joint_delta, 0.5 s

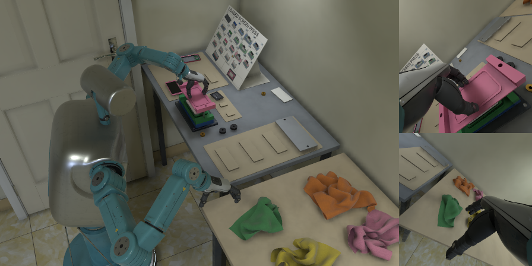R joints 140 84 -92 123 87 -86 39, 474 -370 194, 0 0 -100, 100 0 0, 96, tips 15 -12 123, 21 106 124, 4 106 125. L joints 119 64 -84 119 69 -87 65, 551 294 142, 1 0 -100, -98 -19 -1, 55, tips 15 -12 125, 21 -80 125, 4 -83 125. Torso joints 155. Base. Camera 235 -1215 1318, 15 72 -68, 97 -23 -2

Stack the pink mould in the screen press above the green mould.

L487548504503501524456485t501484498i500508499m500506499
